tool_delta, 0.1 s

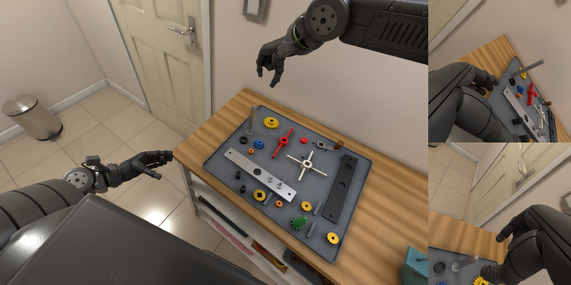R 134 293 417, 0 100 -1, -47 1 88, 23, tips 13 15 104, 13 64 105, 5 37 62, -8 34 56, -18 33 50. L -140 463 261, 99 3 -12, -10 -36 -93, 81, tips 13 10 103, 18 -89 104, 3 -90 105, -11 -90 102, -24 -88 86. Base. Camera 589, 0 81 59, 100 0 0

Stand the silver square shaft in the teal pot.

R486525557499500476500t500500500i500499500m500500500r500500500l500500500 L500500500 B500500500
